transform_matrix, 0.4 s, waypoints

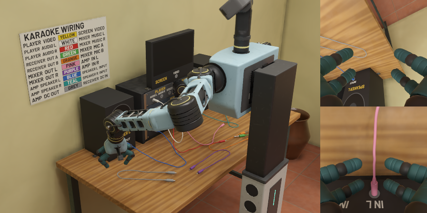R 483 -135 51, 5 -1 -100, 2 100 -1, 28, tips 19 -22 109, 19 22 109, -19 22 109, -19 -22 109. L 292 486 190, 26 -16 -95, 51 86 0, 57, tips 19 36 119, 19 -37 119, -19 -37 119, -19 36 119. Base. Camera -706 1323 1015, 61 -67 -41, -74 -67 -1
right matrix: -0.999 0.015 0.051 0.483 0.015 1.000 -0.006 -0.135 -0.051 -0.005 -0.999 0.051; gripper: 0.028; thumb: 0.019 -0.022 0.109; index: 0.019 0.022 0.109; middle: -0.019 0.022 0.109; ring: -0.019 -0.022 0.109
left matrix: -0.820 0.507 0.264 0.292 0.482 0.862 -0.157 0.486 -0.308 -0.001 -0.952 0.190; gripper: 0.057; thumb: 0.019 0.036 0.119; index: 0.019 -0.037 0.119; middle: -0.019 -0.037 0.119; ring: -0.019 0.036 0.119
base: 0.000 0.000 0.000

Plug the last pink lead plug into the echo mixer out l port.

right matrix: -0.877 0.480 0.031 0.411 0.480 0.877 -0.020 -0.198 -0.036 -0.003 -0.999 0.078; gripper: 0.033; thumb: 0.019 -0.024 0.110; index: 0.019 0.026 0.109; middle: -0.019 0.024 0.109; ring: -0.019 -0.024 0.109
left matrix: -0.820 0.507 0.265 0.291 0.482 0.862 -0.157 0.486 -0.308 -0.001 -0.951 0.191; thumb: 0.019 0.037 0.119
